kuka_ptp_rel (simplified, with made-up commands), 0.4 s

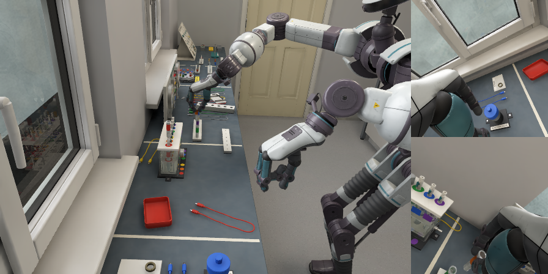R joints 119 41 -110 104 45 -61 79, 810 -127 164, 11 -5 -99, 99 3 11, 4, tips 21 46 153, 33 70 154, 8 70 154. L joints 107 105 -77 120 70 -65 42, 524 625 308, 0 1 -100, -93 -38 0, 15, tips 22 -34 153, 23 -83 155, 9 -54 93. Torso joints 473. Base. Camera 643 1279 777, 8 -88 -48, -99 -11 4

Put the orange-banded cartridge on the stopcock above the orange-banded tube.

R: PTP_REL {A1 1.95, A2 -8.16, A3 2.83, A4 -4.44, A5 4.91, A6 -4.14, A7 0.02}
R: GRIP(0.0)
R: SET_thumb({thumb_x 0.0, thumb_y 1.0, thumb_z 0.0})
R: SET_middle({middle_x -0.4, middle_y -0.9, middle_z -0.1})
L: PTP_REL {A1 -0.10, A2 0.07, A3 -0.15, A4 0.17, A5 -0.15, A6 0.08, A7 0.14}
L: GRIP(14.4)
SET_torso({t1 1.4})
